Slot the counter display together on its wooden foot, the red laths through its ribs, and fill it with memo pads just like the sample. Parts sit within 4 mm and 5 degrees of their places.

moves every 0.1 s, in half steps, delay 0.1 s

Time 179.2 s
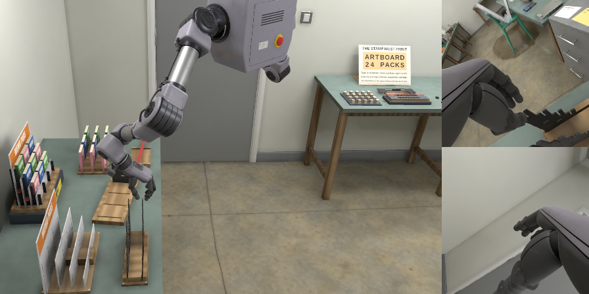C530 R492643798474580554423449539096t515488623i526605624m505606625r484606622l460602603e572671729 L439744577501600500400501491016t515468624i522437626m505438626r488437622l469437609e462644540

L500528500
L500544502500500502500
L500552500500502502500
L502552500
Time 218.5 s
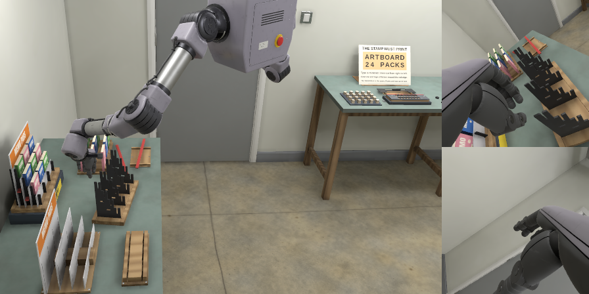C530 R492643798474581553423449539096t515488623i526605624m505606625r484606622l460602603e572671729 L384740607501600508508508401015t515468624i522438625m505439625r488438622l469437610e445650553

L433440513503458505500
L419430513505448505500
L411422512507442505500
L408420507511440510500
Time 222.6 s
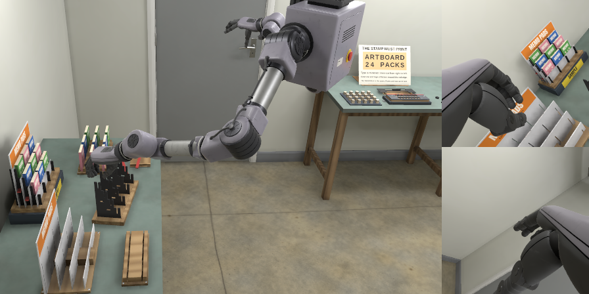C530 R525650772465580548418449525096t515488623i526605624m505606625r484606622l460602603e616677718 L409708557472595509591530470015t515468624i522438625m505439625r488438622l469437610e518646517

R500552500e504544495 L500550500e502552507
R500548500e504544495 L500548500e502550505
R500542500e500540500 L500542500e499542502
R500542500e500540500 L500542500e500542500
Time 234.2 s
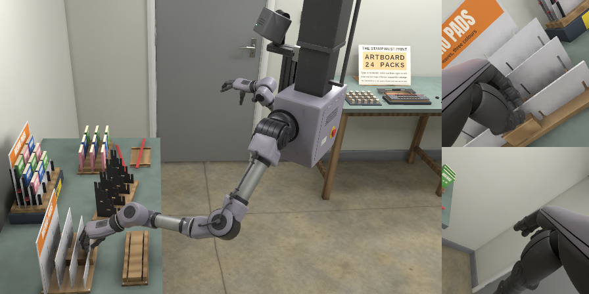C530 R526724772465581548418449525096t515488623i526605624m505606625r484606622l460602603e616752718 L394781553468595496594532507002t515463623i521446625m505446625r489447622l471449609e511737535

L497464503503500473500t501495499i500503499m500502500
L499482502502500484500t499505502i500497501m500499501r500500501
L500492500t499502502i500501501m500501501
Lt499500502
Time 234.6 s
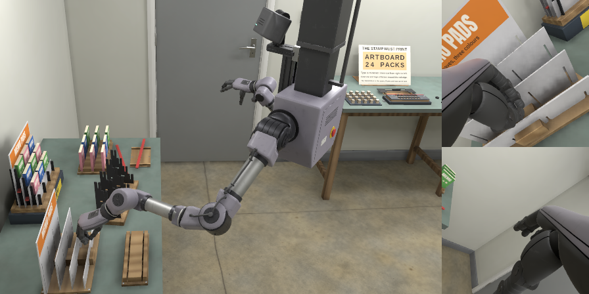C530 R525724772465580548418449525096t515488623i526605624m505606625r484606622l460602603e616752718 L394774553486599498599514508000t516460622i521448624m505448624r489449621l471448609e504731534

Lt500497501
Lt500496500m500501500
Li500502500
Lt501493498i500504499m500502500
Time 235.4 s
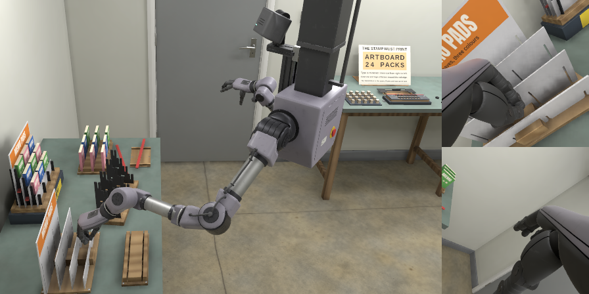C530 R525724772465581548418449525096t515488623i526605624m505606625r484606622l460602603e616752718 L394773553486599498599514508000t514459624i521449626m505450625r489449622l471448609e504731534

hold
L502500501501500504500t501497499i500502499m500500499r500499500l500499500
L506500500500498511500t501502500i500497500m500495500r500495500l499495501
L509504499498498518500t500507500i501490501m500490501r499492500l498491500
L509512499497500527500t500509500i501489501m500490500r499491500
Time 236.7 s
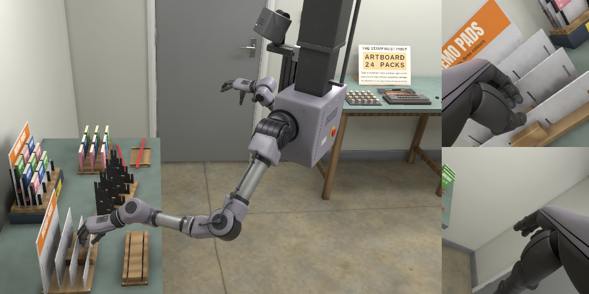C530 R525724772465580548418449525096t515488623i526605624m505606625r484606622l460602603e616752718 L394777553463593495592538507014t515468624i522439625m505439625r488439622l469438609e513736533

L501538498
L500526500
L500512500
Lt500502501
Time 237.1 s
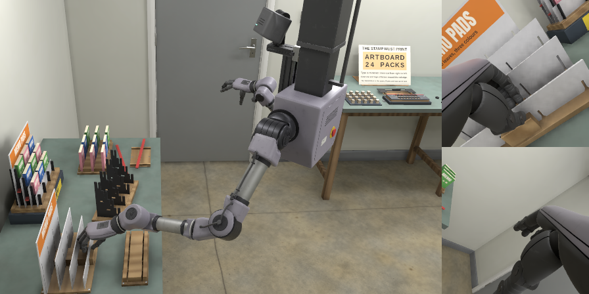C530 R525724772465580548418449525096t515488623i526605624m505606625r484606622l460602603e616752718 L394783553462593495592538507012t515466623i522439625m505439625r488439622l469438609e513739536

Lt500500501i500503500m500503500r500504500l501504500
L501508498t500499501i500505500m500504500r500505500l501505500
Lt500498501m500505500r500506500l501506500
Lt500498501i500505500m500505500r501506500l501506500
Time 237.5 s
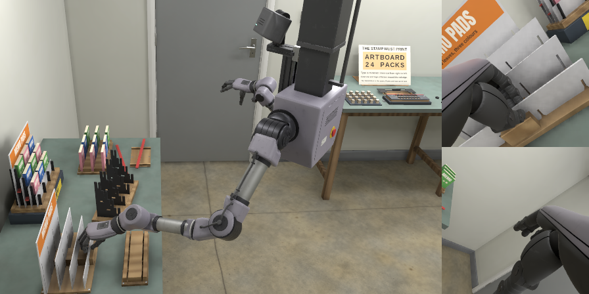C530 R525724772465581548418449525096t515488623i526605624m505606625r484606622l460602603e616752718 L394784553462593495592538507006t515462624i521442625m505442625r488443622l470442610e514739536

Lt500498501i500505500m500505500r501506500l501506500
Lt500504501i500505500m500505500r500501499
Lt500499499i500501499m500500499r500503499l501503500
Lt500495498i500502498m500500499
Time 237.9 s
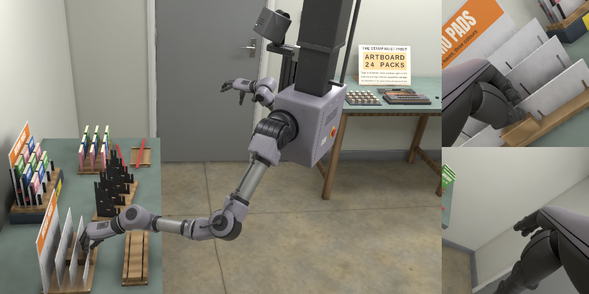C530 R525724772465580548418449525096t515488623i526605624m505606625r484606622l460602603e616752718 L394784553462593495592538507001t515462624i521446626m505446626r489446622l471448610e514739536

Lt501490497i500504498m500501499r500502499
Lt501490497i500505498m500502499r500503499
Lm500503499
hold
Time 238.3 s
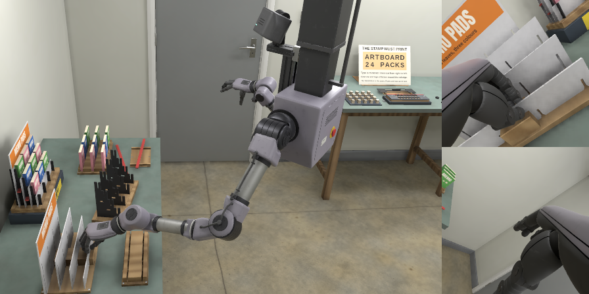C530 R525724772465581548418449525096t515488623i526605624m505606625r484606622l460602603e616752718 L394784553462593495592538507000t515460624i521445625m505445625r489445622l471449610e514739536

Lr500504498
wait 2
L501496498501500498500
L499486497502500494500
L494466498502498484500
L492452499503498473500
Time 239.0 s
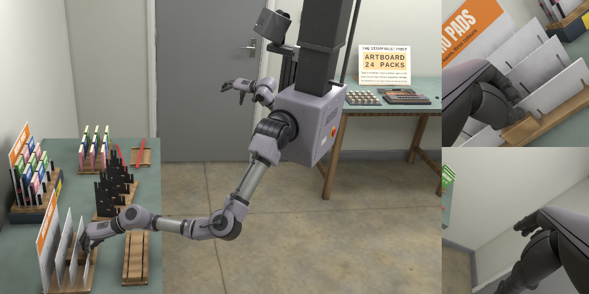C530 R526724772465581548418449525096t515488623i526605624m505606625r484606622l460602603e616752718 L395783553464593496593536507000t515460624i521446625m505446625r489446622l471449610e513738535

L492452499504500470500
L496462501504502472500
L499478502t501491497r500501500
L502492501500500494500
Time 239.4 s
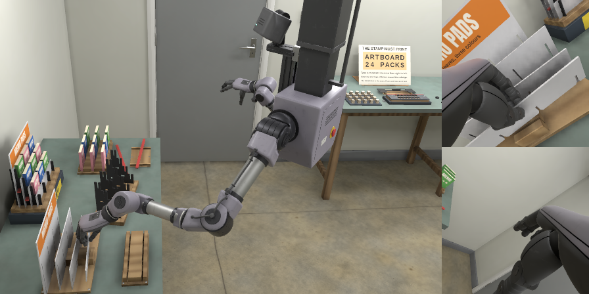C530 R525724772465580548418449525096t515488623i526605624m505606625r484606622l460602603e616752718 L394774553484599499598516508000t515460624i521445625m505446625r489448621l471449610e505731533

L502500501
hold
L502500501
L516494508
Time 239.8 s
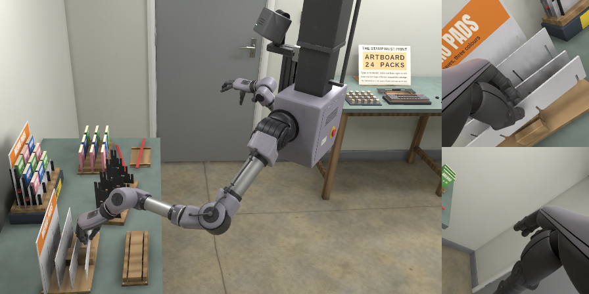C530 R525724772465581548418449525096t515488623i526605624m505606625r484606622l460602603e616752718 L394773553486599499599514508000t515460624i521445625m505446625r489447622l471449610e504730533

L533486520497502501500
L556476539497506501500
L576470556500508500500
L581466571501508498500
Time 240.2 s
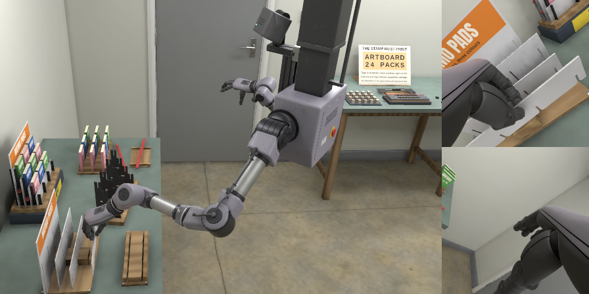C530 R525724772465581548418449525096t515488623i526605624m505606625r484606622l460602603e616752718 L401770558485599498599515506000t515460624i521445625m505446625r489447622l471449610e508728527

L574466584501510498500
L561466598501510498500
L544474605499510497500
L528480614498510499500
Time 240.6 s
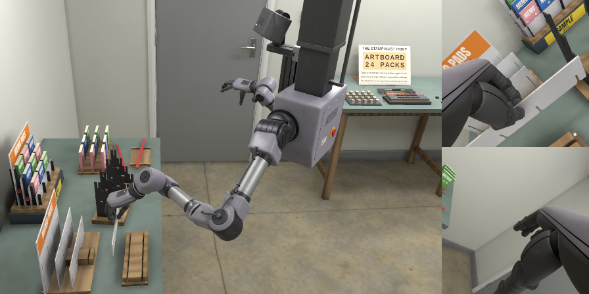C530 R525724772465581548418449525096t515488623i526605624m505606625r484606622l460602603e616752718 L417763575485599498599515499000t515460624i521445625m505446625r489447622l471449610e513728524

L511486618500510500500
L499492623500510500500
L493498623500508500500
L488502623500508500500
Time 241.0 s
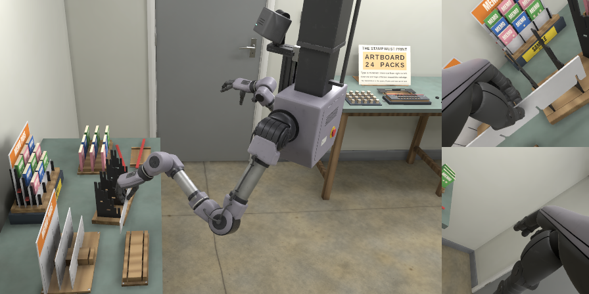C530 R526724772466580548418449525096t515488623i526605624m505606625r484606622l460602603e616752718 L420760600485599499599515492000t515460624i521445625m505446625r489447622l471449610e514751558

L487506621500506500500
L484508617500506500500
L484512611
L479518588500504500500
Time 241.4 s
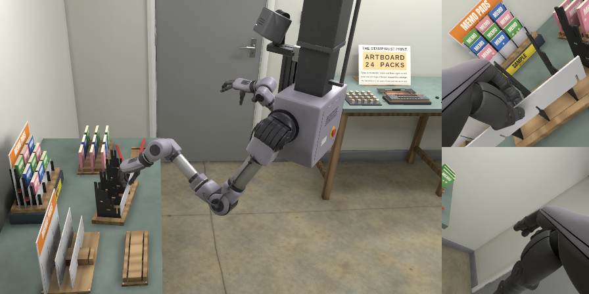C530 R526724772466580548418449525096t515488623i526605624m505606625r484606622l460602603e616752718 L417761626486599500598514487000t515460624i521445625m505446625r489447622l471449610e514754594

L475524563
L476524532
L482520509
L490512499
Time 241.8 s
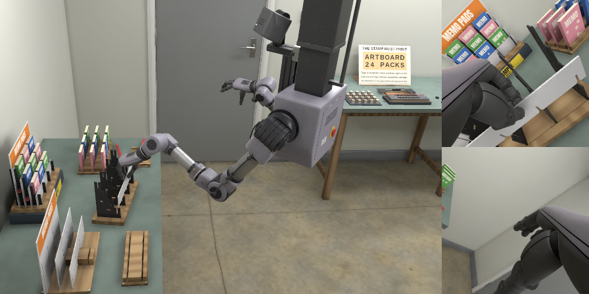C530 R525724772465580548418449525096t515488623i526605624m505606625r484606622l460602603e616752718 L413765641486599500598514485000t515460624i521445625m505446625r489447622l471449610e512751607

hold
hold
hold
L497504501
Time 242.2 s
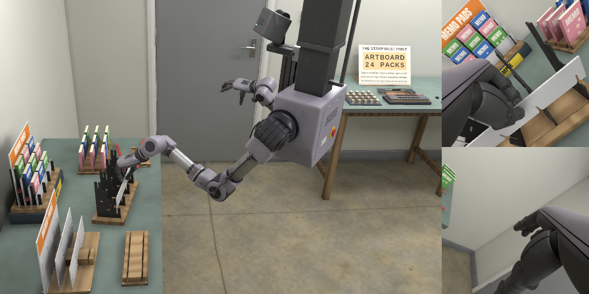C530 R525724772465581548418449525096t515488623i526605624m505606625r484606622l460602603e616752718 L411767641486599500598514485000t515460624i521445625m505446625r489447622l471449610e512750606

L495508502
R500500500 L495512502
L497516501
L500516500
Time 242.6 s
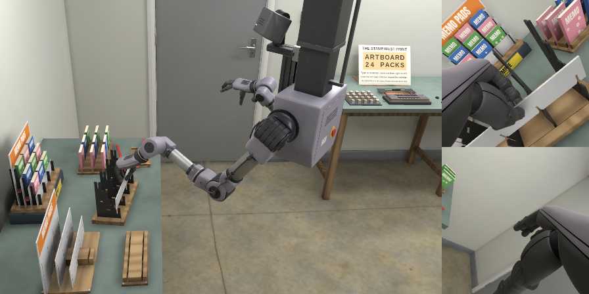C530 R525724772465580548418449525096t515488623i526605624m505606625r484606622l460602603e616752718 L410769641486599500598514485000t515460624i521445625m505446625r489447622l471449610e511750606

L500512500
hold
hold
hold
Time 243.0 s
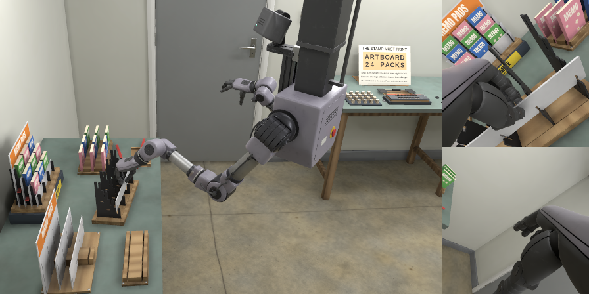C530 R526724772465581548418449525096t515488623i526605624m505606625r484606622l460602603e616752718 L410771641486599500598514485000t515460624i521445625m505446625r489447622l471449610e512751606

L501506498502500501500
L501514498
L501518498
L500518500
L500514500
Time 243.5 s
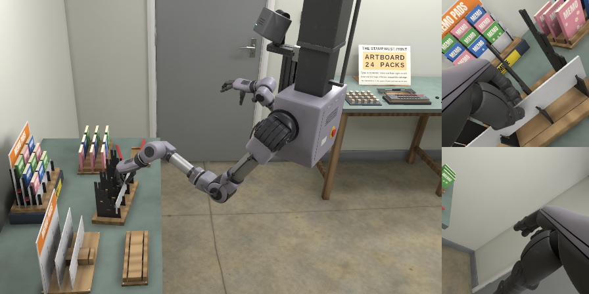C530 R526724772465581548418449525096t515488623i526605624m505606625r484606622l460602603e616752718 L411773641486599501598514485000t515460624i521445625m505446625r489447622l471449610e513751605

L500510500
hold
hold
hold
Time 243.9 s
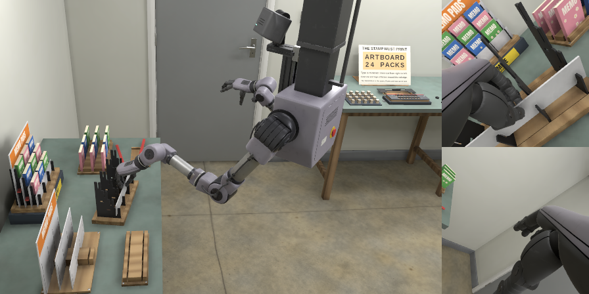C530 R526724772465581548418449525096t515488623i526605624m505606625r484606622l460602603e616752718 L411776641485599501598514485000t515460624i521445625m505446625r489447622l471449610e513752605

L500506500501502498500
L498512499
L498520499
L500524500
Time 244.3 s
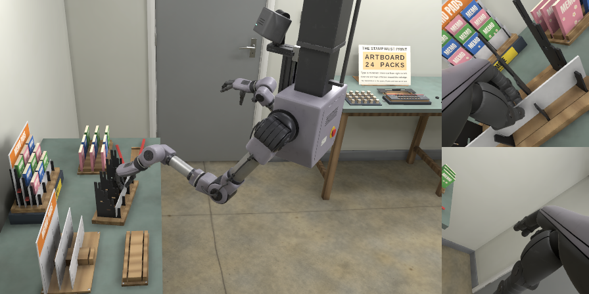C530 R525724772465581548418449525096t515488623i526605624m505606625r484606622l460602603e616752718 L410777641486599501598514485000t515460624i521445625m505446625r489447622l471449610e513752604

L502522501499500497500
L500514500
hold
L500502500
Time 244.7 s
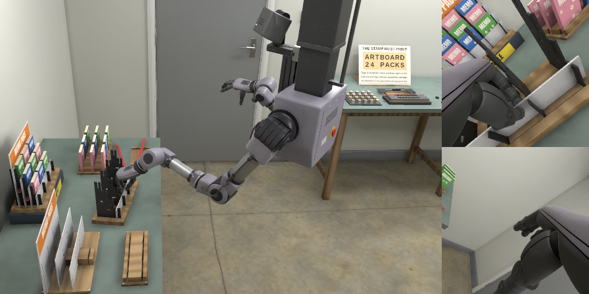C530 R525724772465580548418449525096t515488623i526605624m505606625r484606622l460602603e616752718 L410781641488599501598512485000t515460624i521445625m505446625r489447622l471449610e513752604

hold
L500502500
hold
hold
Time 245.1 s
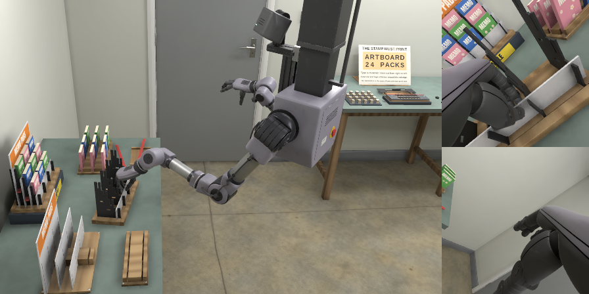C530 R525724772465580548418449525096t515488623i526605624m505606625r484606622l460602603e616752718 L410781641487599501598513485000t515460624i521445625m505446625r489447622l471449610e513752604

hold
L500500500t500493498i500504499
Lt500498500i500501500m500501500
L500498500t500501500i500499500m500499500r500499500
Ll500499500
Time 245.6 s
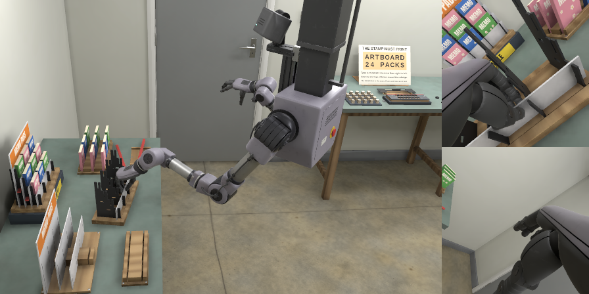C530 R525724772465581548418449525096t515488623i526605624m505606625r484606622l460602603e616752718 L410781641487599501598512485000t515460624i521445625m505446625r489447622l471449610e513752604

L500498500t500501500i500499500m500499500r500498500l500498500
L500496500t500501500i500499500m500498500r500498500
Lt500503500i500497500m500496500r500496500l499496500
Lt500505500i500496500m500494500r499494500l499495500
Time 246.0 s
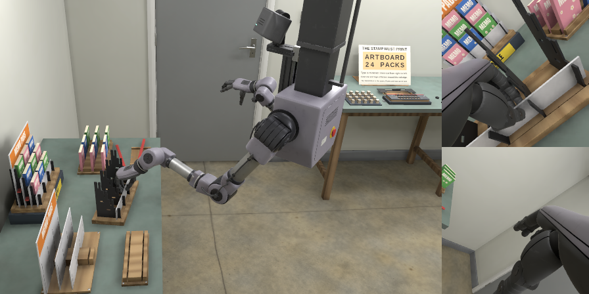C530 R526724772465581548418449525096t515488623i526605624m505606625r484606622l460602603e616752718 L410781641487599501598512485003t515462624i521444625m505445625r489446622l471448610e513752604

Li500496500r499494500l499496499
Lt500503500l498492500
hold
L500496500t500501500
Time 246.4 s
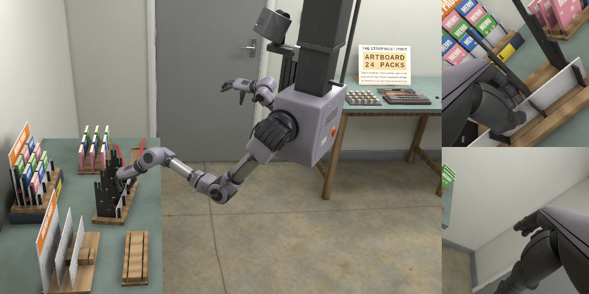C530 R526724772465580548418449525096t515488623i526605624m505606625r484606622l460602603e616752718 L410781641487599501598512485012t515467624i522439625m505439625r488439622l470442609e513752604

L502490501l500499500
L503482499
L504478499
L509476499
